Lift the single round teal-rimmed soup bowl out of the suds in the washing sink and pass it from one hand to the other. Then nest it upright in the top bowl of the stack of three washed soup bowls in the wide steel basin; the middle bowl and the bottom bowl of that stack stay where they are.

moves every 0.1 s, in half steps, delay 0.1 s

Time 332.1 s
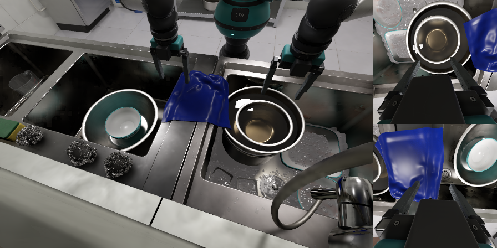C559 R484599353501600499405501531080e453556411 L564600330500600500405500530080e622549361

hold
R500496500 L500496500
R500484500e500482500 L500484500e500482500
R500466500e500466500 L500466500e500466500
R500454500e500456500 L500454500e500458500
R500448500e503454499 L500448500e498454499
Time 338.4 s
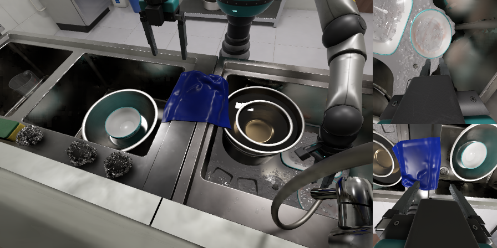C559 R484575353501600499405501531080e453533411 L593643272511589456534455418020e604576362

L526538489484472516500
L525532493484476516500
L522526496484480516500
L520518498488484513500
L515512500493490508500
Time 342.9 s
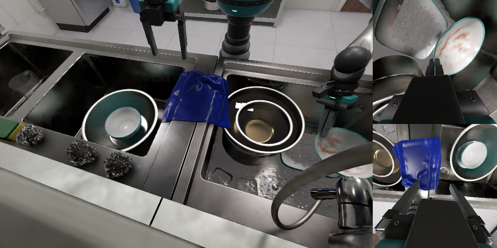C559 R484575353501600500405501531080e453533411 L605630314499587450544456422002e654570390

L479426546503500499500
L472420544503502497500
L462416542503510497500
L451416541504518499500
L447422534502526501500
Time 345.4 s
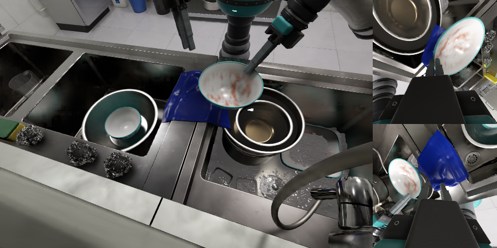C559 R499574358520592466454540580028e443538427 L537586342452588497426458448002e619569362

L450498512499530502500
L464500508499522502500
L477498505499514502500
L488498505
hold
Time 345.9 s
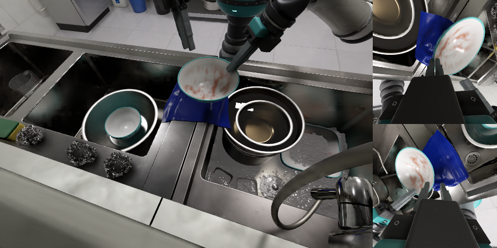C559 R499574358520592466454540579028e443538427 L528586344452588506418458462002e610569359

hold
L500500500500502500500
hold
L500498500
R500502500
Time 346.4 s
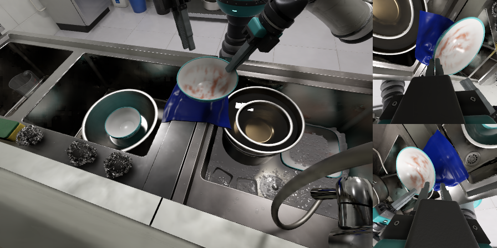C559 R499574358520592466454540579028e443538427 L528586345453588506417458463002e610568359

R503516497497500503500e500500500
R504530493496500505500e501502498
R507534490497500503500
R506532487
R506528489499500502500
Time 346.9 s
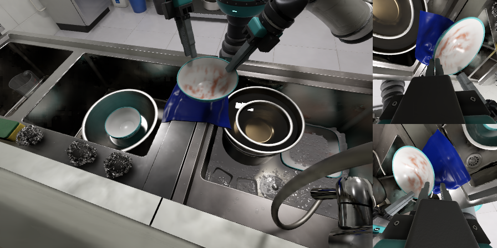C559 R500581355518592464453540579028e444539425 L528586345453588506417458463002e610569359

R504520493
R503512497
hold
hold
R500500500500500500472
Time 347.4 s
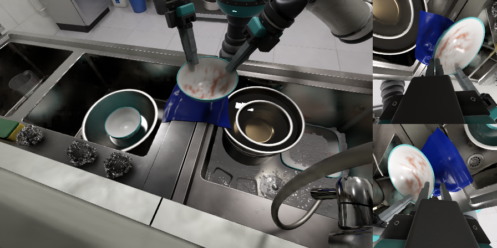C559 R500584354517592464453540579027e444541424 L528586345453588506417458463002e610569359

hold
hold
hold
hold
hold
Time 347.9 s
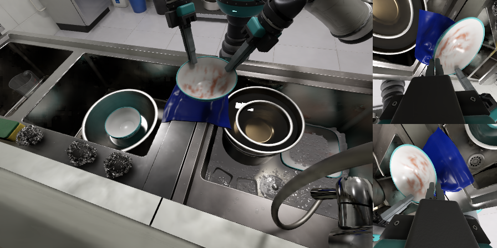C559 R501584354517591463454541579004e444541424 L527586345453588506417458463002e610569359

hold
hold
L504496495500498500534
L506494495
L505492497
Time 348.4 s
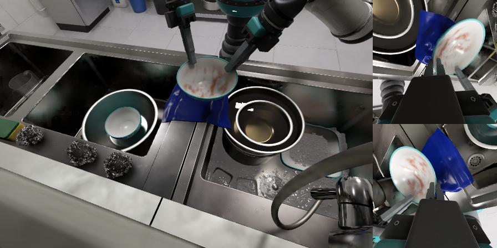C559 R500584354517592464454540579002e444541424 L528586345453588506418458462021e610568359

L505492497
L511484497
R498496499 L520474496
R485496502499502497500 L533464494
R467496506497504495500 L547458490500502500540
